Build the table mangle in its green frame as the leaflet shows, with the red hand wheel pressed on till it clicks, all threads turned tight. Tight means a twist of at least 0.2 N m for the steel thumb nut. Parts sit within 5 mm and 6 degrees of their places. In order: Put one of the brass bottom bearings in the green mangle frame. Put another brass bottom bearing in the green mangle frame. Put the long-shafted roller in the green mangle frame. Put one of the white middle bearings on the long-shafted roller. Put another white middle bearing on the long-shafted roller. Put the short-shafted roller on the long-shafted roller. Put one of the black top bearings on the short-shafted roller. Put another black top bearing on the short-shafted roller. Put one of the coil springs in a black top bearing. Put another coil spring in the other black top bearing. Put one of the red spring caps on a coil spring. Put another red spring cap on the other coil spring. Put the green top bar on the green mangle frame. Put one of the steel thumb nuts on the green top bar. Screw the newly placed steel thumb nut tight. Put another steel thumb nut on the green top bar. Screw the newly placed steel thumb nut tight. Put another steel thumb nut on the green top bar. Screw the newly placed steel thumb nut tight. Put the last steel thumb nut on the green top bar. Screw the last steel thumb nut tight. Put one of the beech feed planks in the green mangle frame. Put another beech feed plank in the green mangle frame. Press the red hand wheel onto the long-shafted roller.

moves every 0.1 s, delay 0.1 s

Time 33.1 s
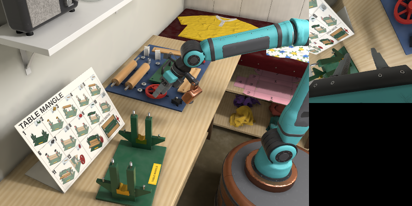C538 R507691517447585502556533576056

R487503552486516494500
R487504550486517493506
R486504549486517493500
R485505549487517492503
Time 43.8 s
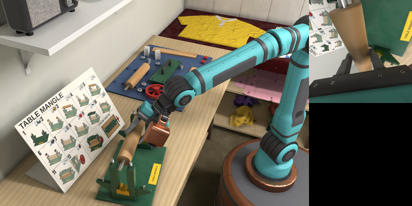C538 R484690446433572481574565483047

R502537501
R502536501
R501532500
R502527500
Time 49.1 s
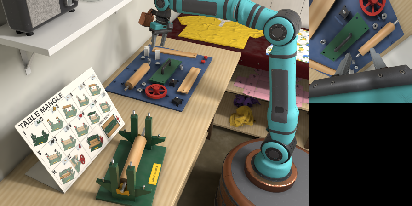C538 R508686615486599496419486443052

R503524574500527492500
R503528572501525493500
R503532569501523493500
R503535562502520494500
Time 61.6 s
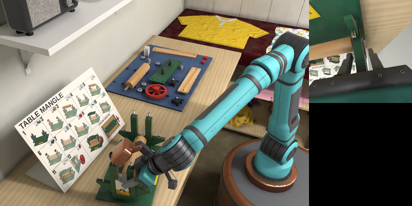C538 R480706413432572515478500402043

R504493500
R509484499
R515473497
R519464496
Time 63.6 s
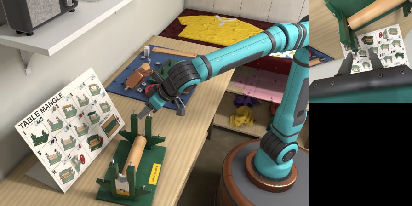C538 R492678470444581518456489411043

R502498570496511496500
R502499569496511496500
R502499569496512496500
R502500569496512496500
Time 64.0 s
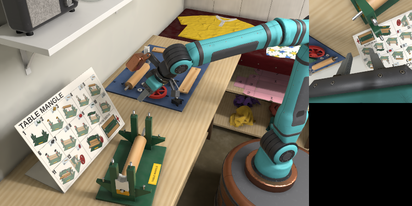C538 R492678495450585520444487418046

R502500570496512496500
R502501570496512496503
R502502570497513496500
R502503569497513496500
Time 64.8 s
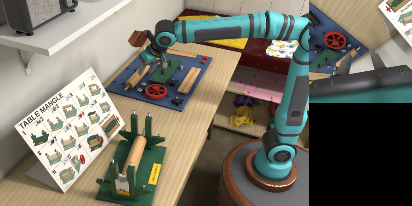C538 R493681547466591524420486442049

R501506570498514496503
R501507569499513496500
R501507569499513496500
R501508568500513497500
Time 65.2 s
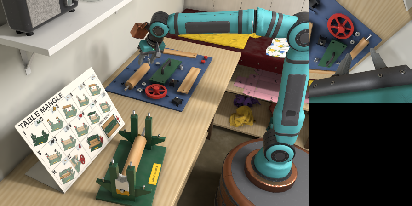C538 R493683569474593526412488455052

R500508569500513497500
R501509568500513497500
R501509568500513497500
R501511568500513497500
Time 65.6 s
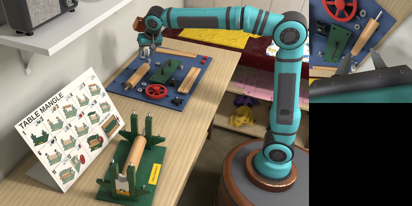C538 R493686593482594529405491469052

R500512568501512497500
R500512568501512497500
R500513567501511497500
R501514567501511498500
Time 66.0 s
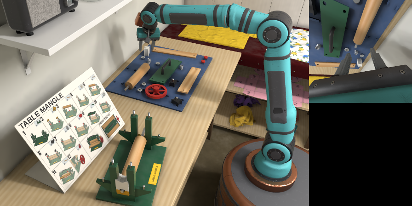C538 R493691617490595531401495484052

R500515566501510498500
R500515566502510498500
R500516565502510498500
R500518565502510498500
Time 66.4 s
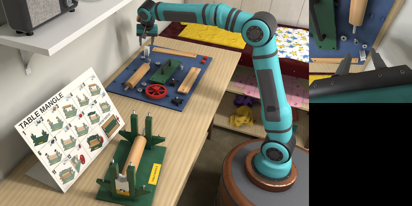C538 R493697641496595532400497497052

R501520562502509498500
R500522559502507498500
R500521548501506499500
R500519534501504499500
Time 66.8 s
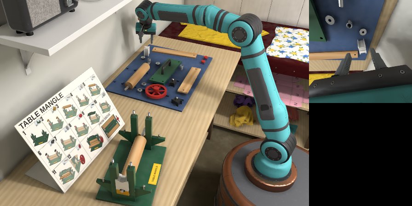C538 R492705664502594533400500507052

R501513519501503500500
hold
hold
hold
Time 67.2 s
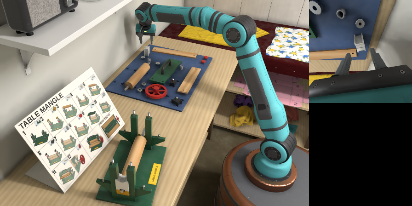C538 R493709671504594534401500511052

hold
hold
R500499498
R499499497
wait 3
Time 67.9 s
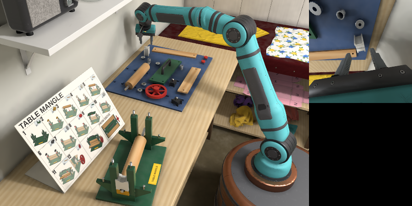C538 R492709671503594534401500511052

R501506499
R501514499500501500500
R501521499
R501523499
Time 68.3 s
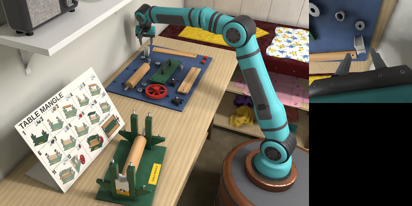C538 R492713671504594534401500511052

R501520498
R501515498
R501508498
hold
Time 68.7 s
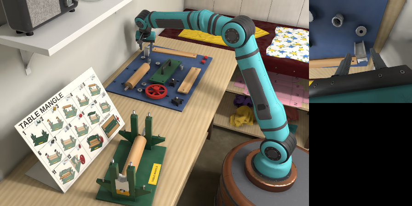C538 R492720670504594534401500512052

hold
R501498499500500500465
hold
hold
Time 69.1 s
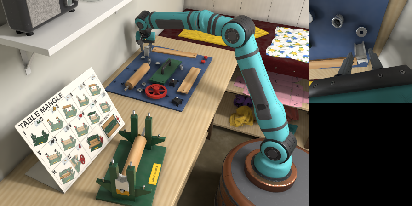C538 R492721670504594534401500512028

hold
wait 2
R500489499
R500480498
R500473492500499500500
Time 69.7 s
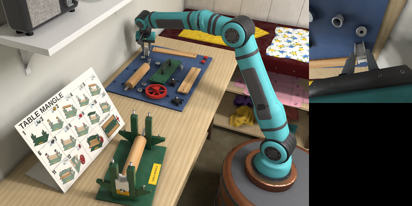C538 R492718670504594534401500512028

R501473482500497500500
R501474466499494499500
R501474452499492499500
R501474441498490499500
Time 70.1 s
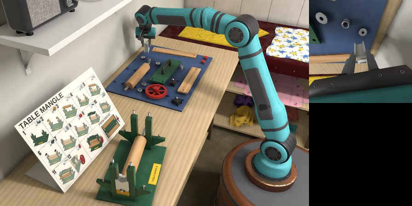C538 R492710663503594533400501507028

R501475436498489499500
R501477434497488500500
R501478434497487500500
R501479433497486500500
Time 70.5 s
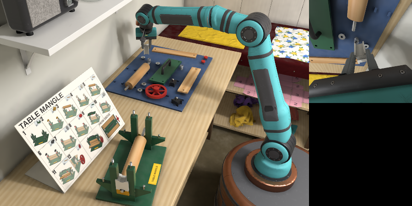C538 R493702641499595531400501493028

R501479433497486499500
R500480432497486499500
R500481432497485500500
R501481432498484500500
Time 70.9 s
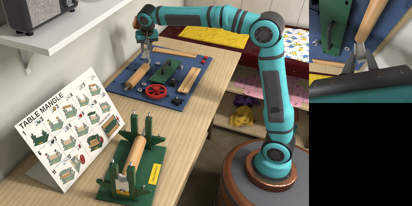C538 R493695614494596527404502474028

R501481433498484500500
R501482432498484500500
R500483433498483500500
R501483432498483501500
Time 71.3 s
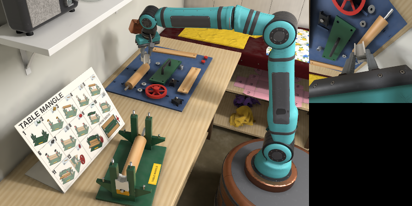C538 R493689593490596525410501457028

R501483432498483501500
R501483432499483501500
R500483432499482501500
R500484433499483501500
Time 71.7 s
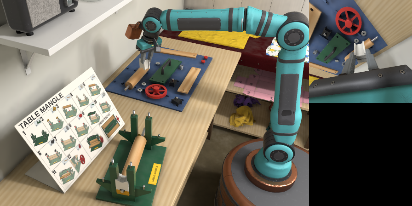C538 R493684569484597521421500439028

R500484432499483502500
R501485432499483502500
R501485432500483502500
R501485432500484502500
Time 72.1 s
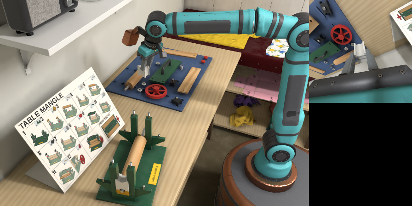C538 R493679545479596517436499423028

R500485432500485502500
R500485432500485502500
R500486432501485502500
R501487432501486502500
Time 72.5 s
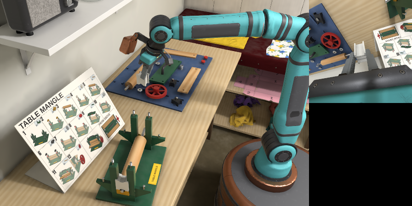C538 R493674521474596513451499413028

R501488432501486502500
R501489432500487502500
R500491432500488502500
R500494434500489502500
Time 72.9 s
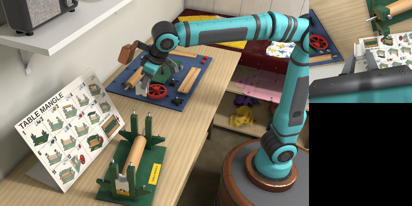C538 R494670497470595510467500406028

R500497440501491502500
R501501453500493501500
R501505468500495501500
R501505484
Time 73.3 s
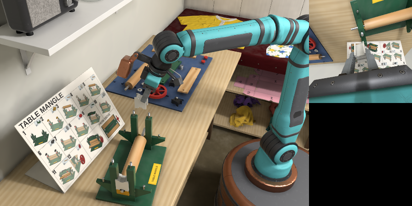C538 R494670477467594508477500403028

hold
hold
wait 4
R502498502
hold
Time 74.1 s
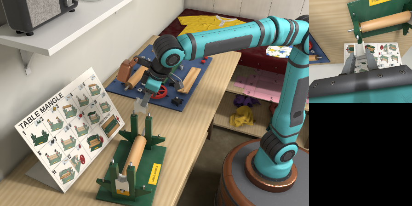C538 R494671474467594507479500402028

R502498502
hold
hold
R501507501500500500508
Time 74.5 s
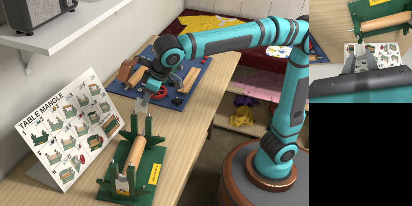C538 R494671474467594507479500402028

R501515501
R501520501500501500500
R501519501
R502516500
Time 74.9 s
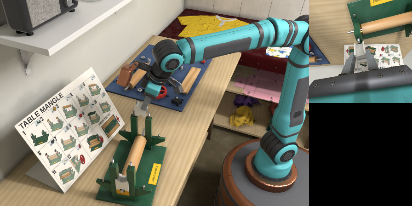C538 R494677474467594508478500402029

R501514500
R501515500
R501517501500500502500
R501520501501500507500
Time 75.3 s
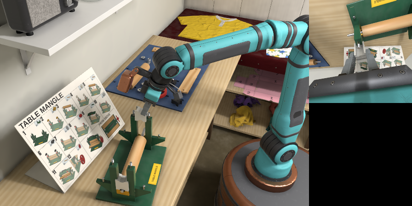C538 R494682474467594508478500402029

R502523501503500512500
R501524501504500515500
R501525501504500516500
R500526501504500516500
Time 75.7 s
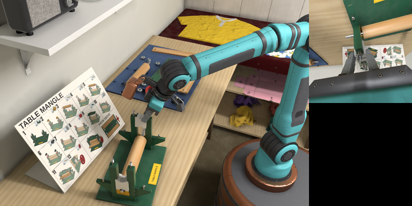C538 R494691474454588511478500403029

R501525501504500517500
R501524501504500516500
R501523501503500515500
R501519501502500510500
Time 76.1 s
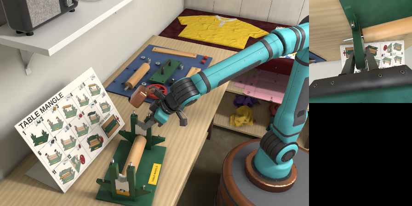C538 R494700474438577514478500402029

R501514500501500506500
R501507500
hold
hold
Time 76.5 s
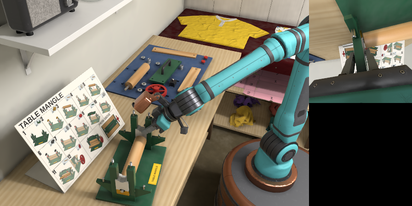C538 R494705474432572515478500402029

R501499500500500500500
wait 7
R501498500500500500514
hold
hold
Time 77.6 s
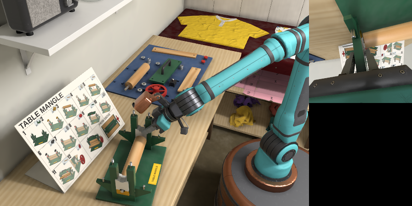C538 R494705474432571515478500402030

hold
hold
R505494501
R509486500500500499500
R515475498
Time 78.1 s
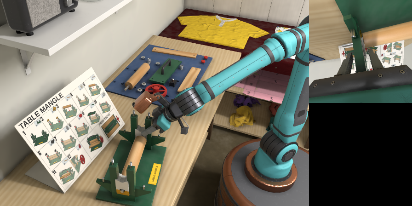C538 R494704474432572515478500402043

R519466497
R522461496
R523458496
R520462501498502500500
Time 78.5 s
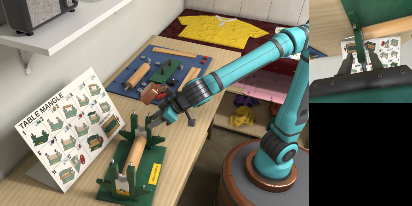C538 R501693473432572515478500402043

R516467512496504499500
R510476529494508497500
R504483547492511495504
R498491558490515494500
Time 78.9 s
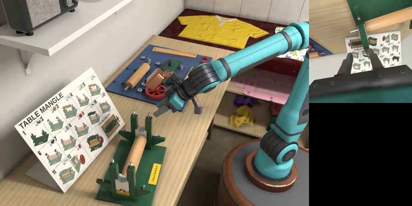C538 R505682481436575516470495405047

R494497563488517494503
R493501562488518494500
R492503560489519494504
R492505558490519493500
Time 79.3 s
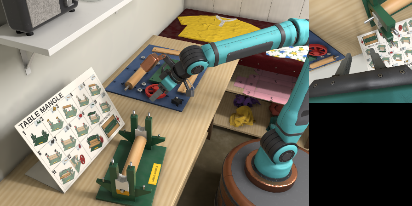C538 R503681500444581516453485413054

R492507555491519493503
R492507554491520494500
R492508552492520494503
R492508551492521494500
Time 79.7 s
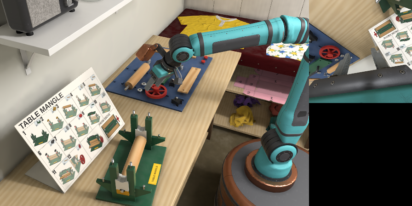C538 R500684520455588518433480429060

R491508550493521494504
R492509549494521494500
R492509549495521494503
R492509549495521494500
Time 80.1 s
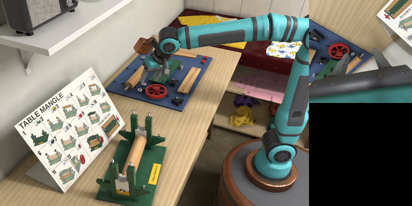C538 R496688537467592519416480450067

R491510549495521494500
R491510549496522494500
R491511549497522494500
R491511550498522494500
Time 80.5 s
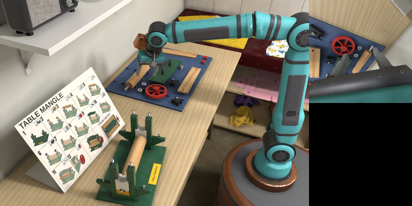C538 R493691555479596520404485476067

R490512551498521494503
R490513553499522494500
R490515554500522494500
R489516556501522495500
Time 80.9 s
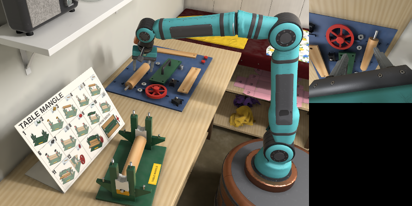C538 R489697576494597522400492506070

R488519558501521495500
R488521557501520495500
R488523554502518495500
R491522543502514496500
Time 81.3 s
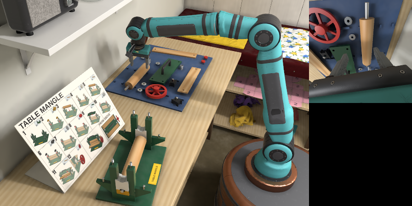C538 R484704594504597522404498528070

R494520530502510498500
R498514515501506499500
R500506506
hold
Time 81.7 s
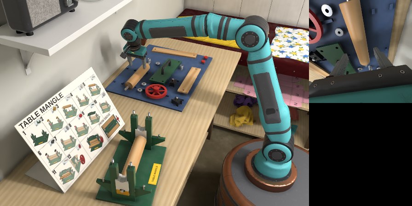C538 R482710604510597523408500540070

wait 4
R500499499
hold
hold
R501499499
hold
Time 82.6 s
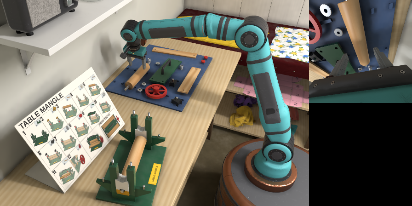C538 R482711604510597523408500540070

R501499499
hold
R501505499
R501515499
R501525499501500500500
R500530499
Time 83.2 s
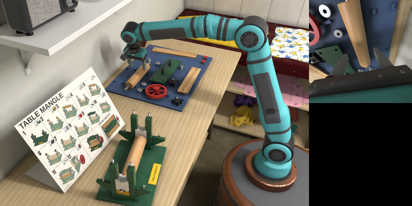C538 R482715604510597524408500540070

R501529499
R501524499
R501516499
hold
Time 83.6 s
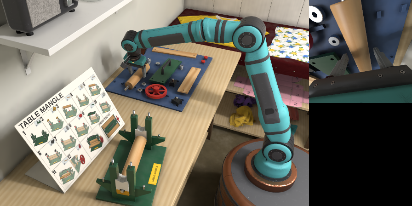C538 R482724604510596524408500540070

hold
R500498500500500500465
hold
hold
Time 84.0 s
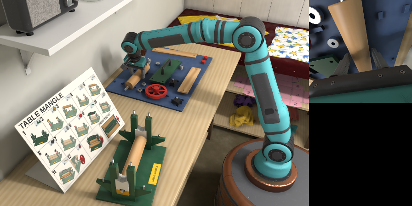C538 R482726604510596524408500540048

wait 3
R501490499
R501480498
R501471493
R501469484
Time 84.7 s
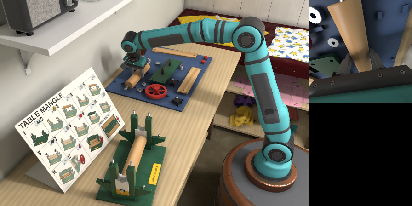C538 R482722603511597524408500540047

R501467469
R501467456
R501466446
R502468442
